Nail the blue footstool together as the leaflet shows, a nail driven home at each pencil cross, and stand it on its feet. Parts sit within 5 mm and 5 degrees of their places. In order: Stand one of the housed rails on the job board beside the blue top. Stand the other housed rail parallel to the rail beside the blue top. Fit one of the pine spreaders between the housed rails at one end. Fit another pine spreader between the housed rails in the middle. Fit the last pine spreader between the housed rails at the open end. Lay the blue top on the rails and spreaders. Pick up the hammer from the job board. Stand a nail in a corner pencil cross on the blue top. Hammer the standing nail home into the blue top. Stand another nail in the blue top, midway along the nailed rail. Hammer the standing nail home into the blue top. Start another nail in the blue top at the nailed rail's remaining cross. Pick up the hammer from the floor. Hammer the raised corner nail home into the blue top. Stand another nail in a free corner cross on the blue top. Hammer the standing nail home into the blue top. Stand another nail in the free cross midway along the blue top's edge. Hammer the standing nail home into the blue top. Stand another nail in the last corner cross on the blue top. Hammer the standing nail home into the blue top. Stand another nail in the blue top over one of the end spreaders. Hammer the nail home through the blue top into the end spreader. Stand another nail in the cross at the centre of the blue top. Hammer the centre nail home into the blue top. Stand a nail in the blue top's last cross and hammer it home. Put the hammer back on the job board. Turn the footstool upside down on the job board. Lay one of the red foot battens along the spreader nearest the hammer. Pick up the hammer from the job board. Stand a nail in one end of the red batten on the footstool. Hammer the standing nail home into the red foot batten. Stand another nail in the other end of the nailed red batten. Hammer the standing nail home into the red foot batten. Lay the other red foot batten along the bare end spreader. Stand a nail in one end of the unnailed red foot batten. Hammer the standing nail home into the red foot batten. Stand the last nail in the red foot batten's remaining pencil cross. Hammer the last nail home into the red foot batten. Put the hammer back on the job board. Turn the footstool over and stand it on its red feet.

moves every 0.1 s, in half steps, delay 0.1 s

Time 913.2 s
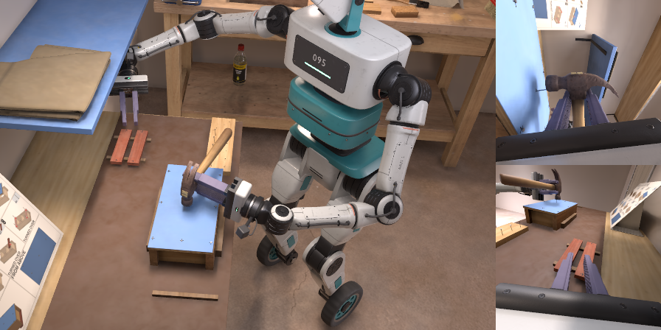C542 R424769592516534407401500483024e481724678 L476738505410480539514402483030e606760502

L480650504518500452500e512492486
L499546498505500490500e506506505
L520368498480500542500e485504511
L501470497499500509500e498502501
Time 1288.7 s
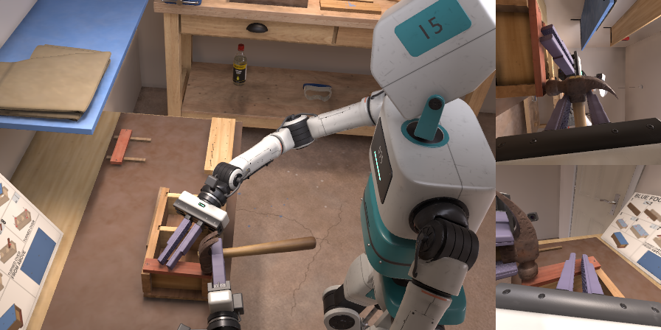C542 R467755443449533421416500554014e551739553 L497730447491478597499403478032e578753370

L508442491509502516500
L492630515476500464500
L483730526455500439500e514496485
L497546505492500488500e505498494
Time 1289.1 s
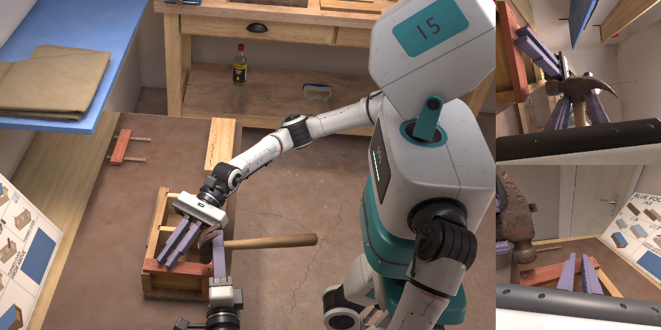C542 R467755443449533421416500554014e551739553 L497742448490487599487402486033e577753369

L509358482525498540500e492502507
L505332477537500543500e488506514
L508442491511502515500
L492632515476500466500
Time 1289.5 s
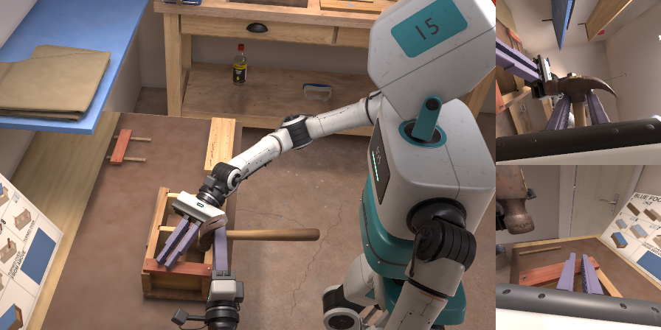C542 R467755443449533421416500554014e551739553 L498722446493474596506404474032e576753370

L483730526455498439500e516496484
L497546505492500488500e506498494
L511358482526500542500e492502509
L508332479537500543500e486506515
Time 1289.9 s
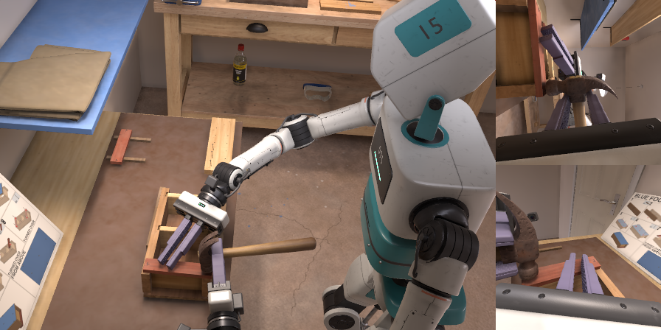C542 R467755443449533421416500554014e551739553 L497731447491478597500402478032e577753369

L506442492511500513500
L490632516475500466500
L483730526453500439500
L499546504492500488500e506498494
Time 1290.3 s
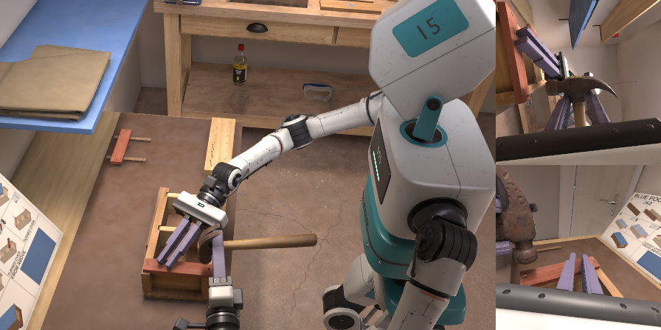C542 R467755443449533421416500554014e551739553 L497742448490488599487402486033e577753369

L511358482528498542500e493500504
L507332477537500543500
L508442491511502513500
L493632517474500464500
